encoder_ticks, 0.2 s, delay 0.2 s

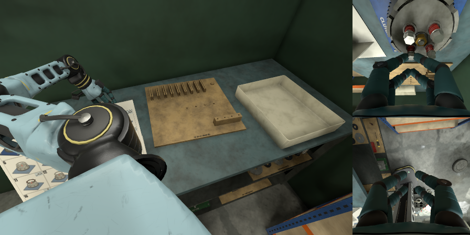R joints 95 64 -84 113 -84 99 -23, 434 -259 273, 0 0 -100, -30 -95 0, 15, tips 19 -16 131, 19 15 131, -19 16 131, -19 -16 131. L joints 94 136 -109 80 -64 69 7, 122 674 121, 41 -13 -90, 32 95 0, 7, tips 20 11 129, 19 -12 131, -19 -6 130, -19 4 130. Torso joints 739. Base. Head 58 49. Camera 93 67 637, 34 56 -75, 85 -52 0
3127,2772,1097,3329,1092,3175,1784,15,19,-16,131,19,15,131,-19,16,131,-19,-16,131,3120,3600,810,2957,1319,2828,2127,7,20,11,129,19,-12,131,-19,-6,130,-19,4,130,739,0,0,2048,2713,2602

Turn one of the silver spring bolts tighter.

3127,2772,1098,3330,1092,3175,1785,15,19,-16,130,19,15,131,-19,16,131,-19,-15,130,3128,3588,811,2936,1319,2856,2081,0,18,-8,118,19,22,108,-19,25,107,-19,-28,106,739,0,0,2048,2712,2602
